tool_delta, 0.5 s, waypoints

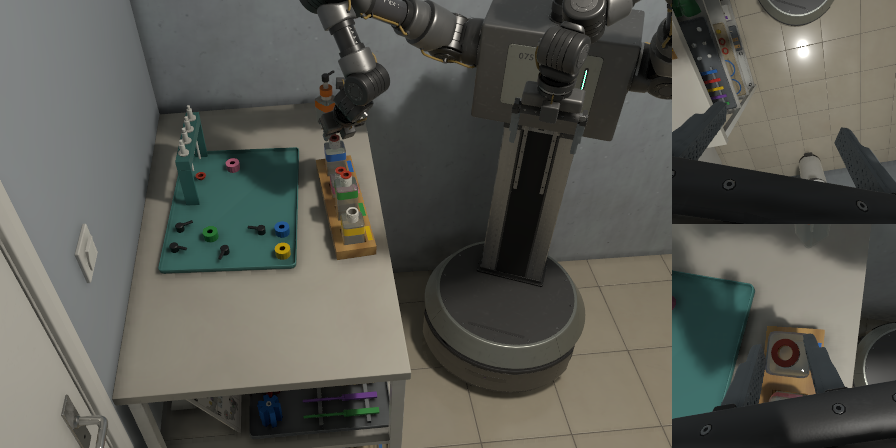R -44 1137 1477, -24 83 50, 90 0 43, 39. L 386 891 1113, 0 100 0, 94 0 -35, 110. Base. Camera 1289, -3 71 71, 100 4 0

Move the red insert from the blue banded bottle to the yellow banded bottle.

R504499499500449500500 L501499499500500500500 B500500500
